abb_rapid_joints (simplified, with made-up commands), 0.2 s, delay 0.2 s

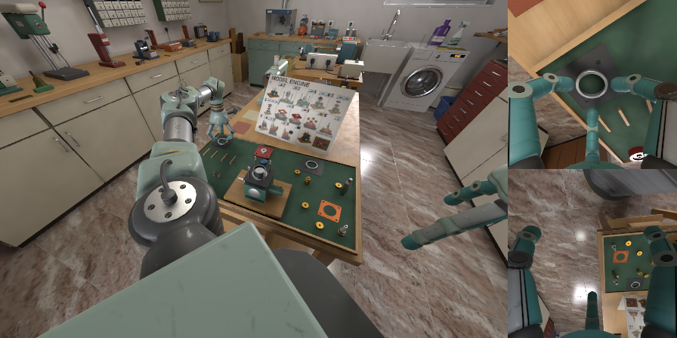R joints 111 14 -77 104 -111 128 140, 383 -3 292, 0 0 -100, 0 100 0, 142, tips 0 -82 147, 71 41 147, -71 41 147. L joints 89 82 -103 40 -109 97 -127, 310 783 41, 0 0 -100, 58 -82 0, 55, tips 0 36 136, 31 -18 136, -31 -18 136. Torso joints 280. Base. Head 59 45. Camera 67 73 538, 37 61 -71, 85 -52 0
T_ROB_R: MoveAbsJ [110.9,13.9,-76.6,103.9,-110.8,127.6,139.7], v10, fine, tool0;
T_ROB_R: g_MoveTo 142.1;
T_ROB_R: Set_thumb [0.0,-81.8,146.7];
T_ROB_R: Set_index [70.7,40.8,146.7];
T_ROB_R: Set_middle [-70.7,40.8,146.7];
T_ROB_L: MoveAbsJ [89.3,81.5,-102.8,39.9,-109.0,97.4,-126.8], v10, fine, tool0;
T_ROB_L: g_MoveTo 55.0;
T_ROB_L: Set_thumb [0.0,35.5,136.3];
T_ROB_L: Set_index [30.7,-17.7,136.5];
T_ROB_L: Set_middle [-30.9,-17.5,136.3];
Set_torso [279.8];
Set_base [0.0,0.0,0.0];
Set_head [58.6,44.6];

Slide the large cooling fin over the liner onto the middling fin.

T_ROB_L: MoveAbsJ [83.3,80.3,-102.4,38.0,-102.7,92.3,-126.0], v150, fine, tool0;
T_ROB_L: g_MoveTo 55.3;
T_ROB_L: Set_thumb [0.0,35.6,136.3];
T_ROB_L: Set_index [30.7,-17.0,136.9];
T_ROB_L: Set_middle [-31.1,-17.7,136.4];
